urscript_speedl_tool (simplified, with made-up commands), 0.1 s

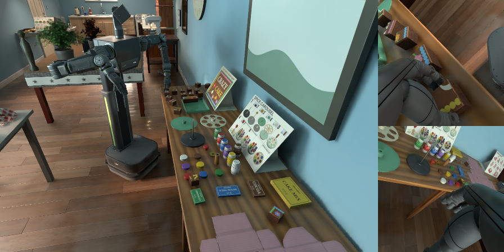R -414 517 1227, 0 100 0, 87 0 -50, 81, tips 13 -10 103, 18 89 104, 3 90 105, -11 90 102, -24 88 86. L -206 771 1923, -3 97 22, -12 -23 97, 39, tips 13 -13 105, 20 -64 106, 5 -64 106, -8 -34 55, -18 -33 49. Base. Camera 806, 1 53 85, 100 -2 0

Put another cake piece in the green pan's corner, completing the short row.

right: speedl(in_tool([0.000, 0.000, 0.000, 0.00, 0.00, 0.00]), a=5)
right: rq_move(0)
right: set_thumb([0.000, 0.000, 0.000])
right: set_index([0.000, 0.000, 0.000])
right: set_middle([0.000, 0.000, 0.000])
right: set_ring([0.000, 0.000, 0.000])
right: set_little([0.000, 0.000, 0.000])
left: speedl(in_tool([-0.002, 0.005, -0.028, 0.00, 0.00, 0.00]), a=5)
left: rq_move(185)
left: set_thumb([0.000, 0.000, 0.000])
left: set_index([-0.005, 0.016, -0.005])
left: set_middle([0.006, 0.021, -0.007])
left: set_ring([0.000, 0.000, 0.000])
left: set_little([0.000, 0.000, 0.000])
set_base([0.000, 0.000, 0.00])
